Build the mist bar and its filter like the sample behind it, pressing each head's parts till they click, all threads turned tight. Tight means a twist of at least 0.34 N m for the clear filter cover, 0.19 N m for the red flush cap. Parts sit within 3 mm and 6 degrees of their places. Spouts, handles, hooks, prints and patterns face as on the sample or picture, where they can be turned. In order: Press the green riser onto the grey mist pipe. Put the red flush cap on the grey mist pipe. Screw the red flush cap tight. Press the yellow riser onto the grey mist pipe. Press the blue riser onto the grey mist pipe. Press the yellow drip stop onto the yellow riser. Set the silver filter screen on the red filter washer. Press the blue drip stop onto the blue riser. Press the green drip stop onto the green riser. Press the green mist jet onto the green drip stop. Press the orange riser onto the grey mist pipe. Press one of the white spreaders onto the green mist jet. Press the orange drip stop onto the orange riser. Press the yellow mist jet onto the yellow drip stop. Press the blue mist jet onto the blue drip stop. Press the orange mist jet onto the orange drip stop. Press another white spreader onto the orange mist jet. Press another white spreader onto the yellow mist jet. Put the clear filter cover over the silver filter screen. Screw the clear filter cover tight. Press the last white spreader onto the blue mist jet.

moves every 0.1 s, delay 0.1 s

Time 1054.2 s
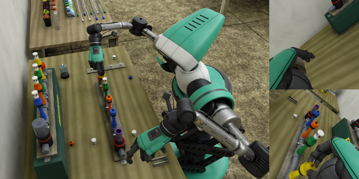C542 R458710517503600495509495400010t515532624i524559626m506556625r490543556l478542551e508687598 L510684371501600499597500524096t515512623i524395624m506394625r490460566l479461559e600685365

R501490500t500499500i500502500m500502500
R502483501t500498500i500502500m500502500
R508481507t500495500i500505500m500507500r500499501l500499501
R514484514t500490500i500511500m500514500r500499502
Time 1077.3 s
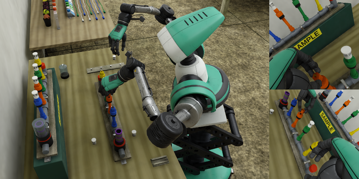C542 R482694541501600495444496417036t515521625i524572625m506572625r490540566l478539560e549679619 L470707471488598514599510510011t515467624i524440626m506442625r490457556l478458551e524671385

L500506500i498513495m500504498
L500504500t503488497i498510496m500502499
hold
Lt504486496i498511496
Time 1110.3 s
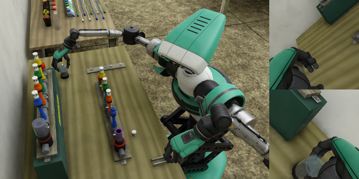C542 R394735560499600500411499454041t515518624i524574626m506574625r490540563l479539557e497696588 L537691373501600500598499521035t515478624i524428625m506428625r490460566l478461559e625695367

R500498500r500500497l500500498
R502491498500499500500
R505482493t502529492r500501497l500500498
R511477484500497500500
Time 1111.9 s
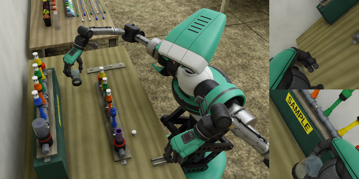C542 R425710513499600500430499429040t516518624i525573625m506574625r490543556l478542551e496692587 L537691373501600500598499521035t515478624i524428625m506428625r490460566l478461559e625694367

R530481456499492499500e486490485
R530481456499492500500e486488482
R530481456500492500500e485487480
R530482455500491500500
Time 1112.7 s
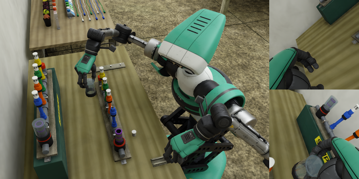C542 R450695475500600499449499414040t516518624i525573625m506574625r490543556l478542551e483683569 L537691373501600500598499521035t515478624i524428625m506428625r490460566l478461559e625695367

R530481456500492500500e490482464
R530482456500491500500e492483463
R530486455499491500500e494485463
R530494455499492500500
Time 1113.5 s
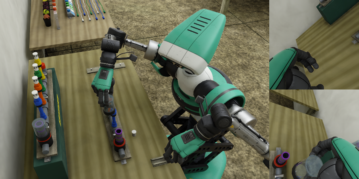C542 R474688438500600499471499404040t516518624i525573625m506574625r490543556l478542551e476674539 L537691373501600500598499521035t515478624i524428625m506428625r490460566l478461559e625695367

R518521474499495499500e499504481
R512517483499496500500e499504489
R507515491
R503509496
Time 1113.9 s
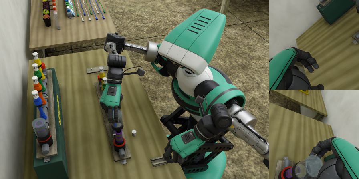C542 R482697426501600499478499402040t516518624i525573625m506574625r490543556l478542551e476675530 L537691373501600500598499521035t515478624i524428625m506428625r490460566l478461559e625695367

hold
hold
hold
hold
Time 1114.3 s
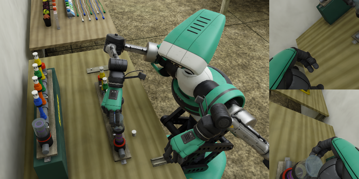C542 R482700425501600499479499402040t516518624i525573625m506574625r490543556l478542551e475676530 L537691373501600500598499521035t515478624i524428625m506428625r490460566l478461559e625695367

R500504500499500501500
R500509501499500502500
R501516501
R500522501
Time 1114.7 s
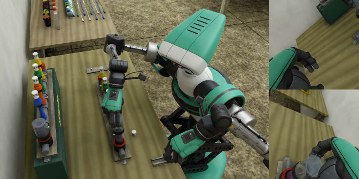C542 R482702425499600498479498402040t516518624i525573625m506574625r490543556l478542551e475677530 L537691373501600500598499521035t515478624i524428625m506428625r490460566l478461559e625695367

R500529500
R499531500
R500526500
R501517500e499504503
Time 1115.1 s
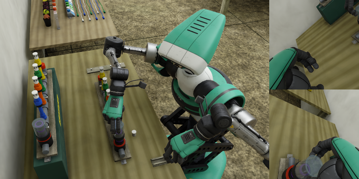C542 R482714425499600498479498402040t516518624i525573625m506574625r490543556l478542551e473683532 L536691373501600500598499521035t515478624i524428625m506428625r490460566l478461559e625695367

R501512500
R500509500
R500505501
hold
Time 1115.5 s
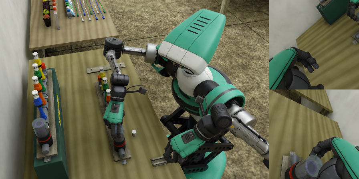C542 R482719425499600498479498402040t516518624i525573625m506573625r490543556l478542551e473683532 L537691373501600500598499521035t515478624i524428625m506428625r490460566l478461559e625695367

hold
hold
R499502500500521500500
R499502500500542500500
R499502499500552500500
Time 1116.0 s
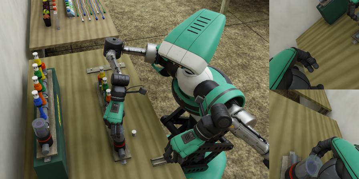C542 R482719425499600498469498405040t516518624i525573625m506574625r490543556l478542551e474682532 L537691373501600500598499521035t515478624i524428625m506428625r490460566l478461559e625695367

R499502499500554500500i497484496m499486496e511477465
R499501499501554501500
R499501500501554501500
R499500500501554501500e521486453 Le500502500
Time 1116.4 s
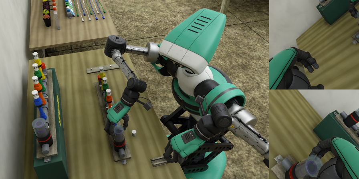C542 R482719425498600499412498452040t516518624i524573625m506573625r490543556l478542551e478673519 L537691373501600500598499521035t515478624i524428625m506428625r490460566l478461559e625694367

R500499500501553501500e531474454
R500499500501553501500e536473456
R500497500500554501500
R500497501500554501500e528500461
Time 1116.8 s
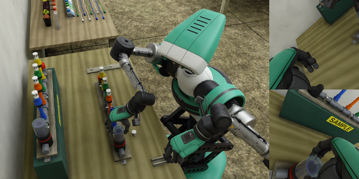C542 R482719425498600502403497525040t516518624i524573625m506573625r490543556l478542551e488665500 L537691373501600500598499521035t515478624i524428625m506428625r490460566l478461559e625695367

R500497501501550500500e533494466
R500496500501532501500e526492479
R500496500500513501500e512495492
hold
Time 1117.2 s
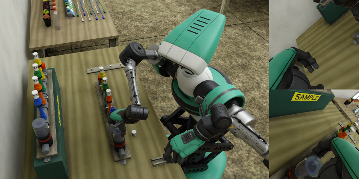C542 R482718425499600504439496579040t515518624i524573625m506574625r490543556l478542551e499664487 L536691373501600500598499521035t515478624i524428625m506428625r490460566l478461559e625695367

hold
R500497500500499500500t502523495i498488498m501489497
Rt501508499i499496499m500496499
R500497501500499501500t500499500i500501500m500501500
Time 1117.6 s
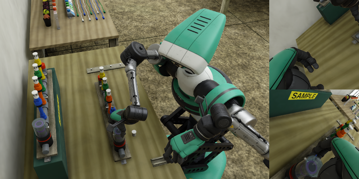C542 R482718425499600503440497580041t515518624i524573625m506574626r490543556l478542551e500663487 L536691373501600500598499521035t515478624i524428625m506428625r490460566l478461559e625695367

R500498501500495501500t500499500i500501500
R500499500500478500500t500499500i500502500m500502500e483505514
R500500500500459499500t500499500i500502500m500503500e472506527
R500500500500449500500t500495500i500506500m500506500r500499501l500499501e479489536
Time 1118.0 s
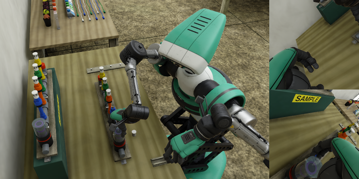C542 R482718425498600503430496571045t515515625i524575625m505575626r490543556l478542551e498663489 L537691373501600500598499521035t515478624i524428625m506428625r490460566l478461559e625695367

R500500500500448500500m500506500r500499502e486480540
R501499500500448500500r500498506l501498505
R501501500500448500500t500500499m501501500r500499504l501499504
R500500500500447500500t500501500i500501500r500497505l501498504
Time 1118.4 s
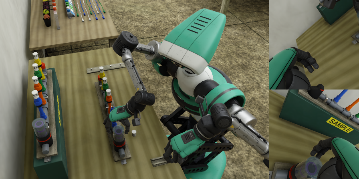C542 R482718425497600502400497505055t515511625i524580625m506582626r490542558l478540553e489659505 L537691373501600500598499521035t515478624i524428625m506428625r490460566l478461559e625695367

R499500500500447499500r500498503l500499504
R499500500500448499500r500499503l500500504
R500500500499448499500r500500502e483523540
R500500500499448499500
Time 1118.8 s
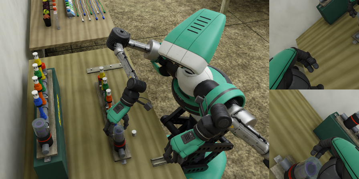C542 R482718424497600500424498435055t515512625i524581625m506581626r490539563l478539558e480666524 L536691373501600500598499521035t515478624i524428625m506428625r490460566l478461559e625695367

R500500501499448499500r500501502
R499500500500449499500
R499500500500450499500e492529498
R500500500500449499500
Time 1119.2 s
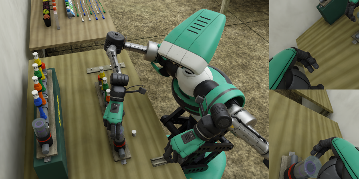C542 R482718424499600499498498400055t515512625i524581625m507581626r490540566l478539560e474680532 L537691373501600500598499521035t515478624i524428625m506428625r490460566l478461559e625695367

R501500500499448499500
R501502500500447499500
R501501500500447499500e505511456
R501500500500447500500
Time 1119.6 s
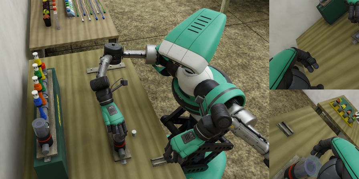C542 R482718425501600498566498425055t515512625i524581625m507581626r490540566l478539560e474689519 L536691373501600500598499521035t515478624i524428625m506428625r490460566l478461559e625695367

R501500500500447500500e517497445
R502500500500447500500
R502500501500449501500
R501500501501466501500
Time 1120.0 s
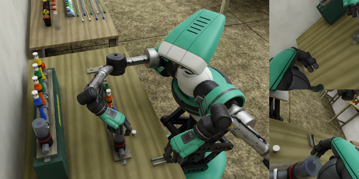C542 R482719424503600499598496482055t515512625i524581625m507581626r490540566l478539560e479689502 L536691373501600500598499521035t515478624i524428625m506428625r490460566l478461559e625695367

R501499501501486501500
hold
R499499501
hold
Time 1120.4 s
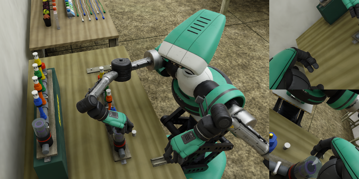C542 R483718425503600500599497512055t515512625i524581625m507581626r490540566l478539560e485688492 L537691373501600500598499521035t515478624i524428625m506428625r490460566l478461559e625695367

hold
Rt500502500i500498500m500497500
R500500500500501500500t500505500i500495500m500494500
R500501500
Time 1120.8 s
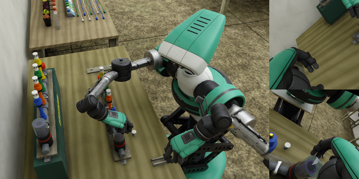C542 R482718425503600500599497512054t515512625i524581625m506581626r490540566l478539560e485688492 L537691373501600500598499521035t515478624i524428625m506428625r490460566l478461559e625695367

R500501500500502500500t500505500i500495500m500494500
Rt500499500i500495500m500494500
R501500500500505500500t500499500i500495500m500494500
R500500500500522500500i500498500m500499499e485501524
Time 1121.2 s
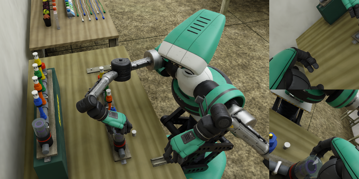C542 R483719425503600500599497510044t515515625i524575626m507574626r490540566l478539560e484688493 L537691373501600500598499521035t515478624i524428625m506428625r490460566l478461559e625695367

R499500500500540500500t501512498i499497499m500495498r500500499l500500499
R498500500500550500500t501524495i499492498m499491496r500500497l501500497e475502557
R498499500499553500500t502530493i498486497m499485495
R499499500499554500500i498485497r500500497
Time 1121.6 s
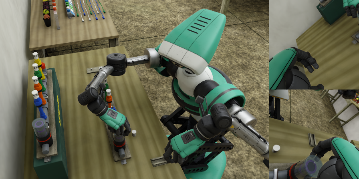C542 R482719424502600500593498464042t515517624i524574625m506573625r490540565l478539559e477689508 L537691373501600500598499521035t515478624i524428625m506428625r490460566l478461559e625695367

R499498500499553500500t502528493i498484496m500484494r500500497l501500498e492488550
R499498500499553499500m500484495l500500498
R499498499499553500500m500485495r500500497l500500498
R500498499499552500500i498485497r500500497l500500498e507466522
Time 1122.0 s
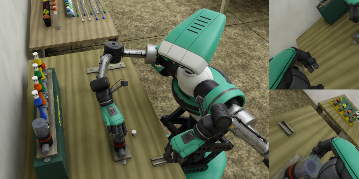C542 R482719424501600499542498409040t516517624i524573625m506572625r490540561l479540556e473684528 L537691373501600500598499521035t515478624i524428625m506428625r490460566l478461559e625695367

R500498499499550500500
R500498499499550500500t501530492i498486497r500501497l500501498
R500498499499550500500
R500498499499551500500e517467476
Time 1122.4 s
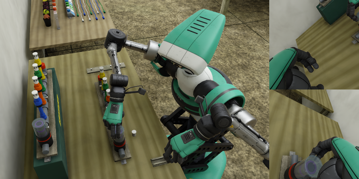C542 R482719425499600498471498404040t515516624i524572625m506571625r491540558l479540553e477671533 L536691373501600500598499521035t515478624i524428625m506428625r490460566l478461559e625695367

R500498499500553500500t503530492r499501499l500501498
R500498499500554500500
R500499499500553501500e523482454
R500499499501553501500t506530492r500502499
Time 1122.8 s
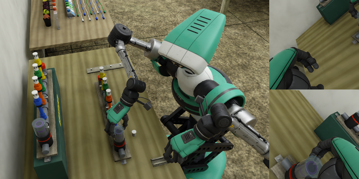C542 R482719425498600499414498449040t513516624i524572625m506571625r490541557l478541551e484660521 L537691373501600500598499521035t515478624i524428625m506428625r490460566l478461559e625695367

R500499499501553500500
R500499499501554500500e522504453
R501498499501553500500e514519456
R501499500501553500500e509530458
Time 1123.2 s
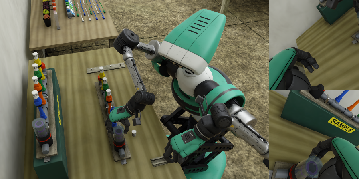C542 R481719425497600501403497522040t512516624i524571625m506571625r490543556l478541551e493657502 L537691373501600500598499521035t515478624i524428625m506428625r490460566l478461559e625695367

R501500500501552499500e518519463
R501499499501537500500t508530493e522503475
R501498499
hold
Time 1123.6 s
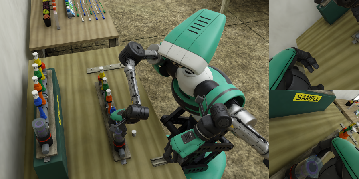C542 R482719425498600503438496578040t512517624i524572625m506572625r490543556l478541551e499664487 L537691373501600500598499521035t515478624i524428625m506428625r490460566l478461559e625695367

R500499499500501499500
hold
hold
R500498499501499499500t507526494i498488497m500487495
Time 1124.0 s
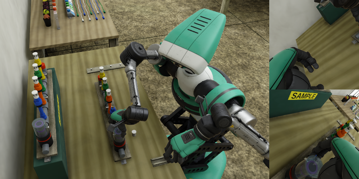C542 R482719425497600503440496580040t513517624i524572625m506572626r490543556l478541551e499664487 L537691373501600500598499521035t515478624i524428625m506428625r490460566l478461559e625695367

Rt503511499i499495499m500494499
R500498499500499499500t500499500i500501500m500501500
R500498499500496499500
R500499499501478499500t500499500i500502500m500502500e486503513
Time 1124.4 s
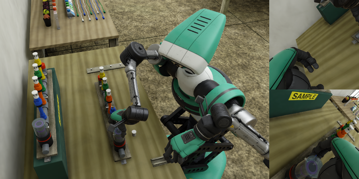C542 R481719425497600503439496579043t513515624i524573625m506573626r490543556l478541551e499664487 L537691373501600500598499521035t515478624i524428625m506428625r490460566l478461559e625695367

R501499499501459499500t501498500i500502500m500502500e474505526
R500499499500449499500t501496500i500505500m500504500e477492536
R500499500500448500500t501495500i500507500m500508499r500499502l501498503
R501499500500448500500t501498500r500498506l500498505
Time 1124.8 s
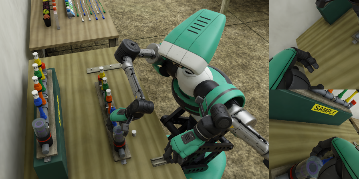C542 R481719425497600502409497542048t513513624i524576625m506576626r490543556l478541551e492663496 L536691373501600500598499521035t515478624i524428625m506428625r490460566l478461559e625695367

R501499500500448500500t501500500m500504499r500498504
R500500500500448500500m501500500r500497504
R500500501500448499500t501501500r500499505l500501503e479513547
R500500501500448499500m500499500
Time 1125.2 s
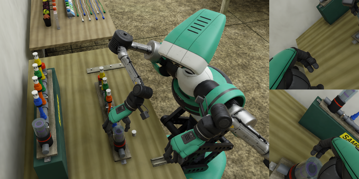C542 R482719424496600500405497468056t514511624i524581625m506582625r490541561l478539555e483663514 L537691373501600500598499521035t515478624i524428625m506428625r490460566l478461559e625695367

R500499500500448499500l500500503
R500501500500448499500r500500502e487525531
R500501500500448499500r500500501l501500501
R499500500499449499500l501500501
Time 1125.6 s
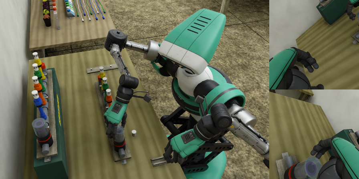C542 R482719424498600499454498411055t515512624i524581625m506581625r490540565l478540559e477672530 L537691373501600500598499521035t515478624i524428625m506428625r490460566l478461559e625695367

R499500500499450499500
R499501500500449499500l500499501
R501501500500448499500
R501501500500447499500e501519464
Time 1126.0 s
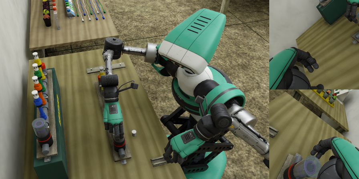C542 R482719424499600498525498403055t515512624i524581625m506581625r490540566l479539560e473685531 L537691373501600500598499521035t515478624i524428625m506428625r490460566l478461559e625695367

R501500500500447499500
R502500500500447500500e511504450
R502501501500447500500e517496446
R501501501500447500500
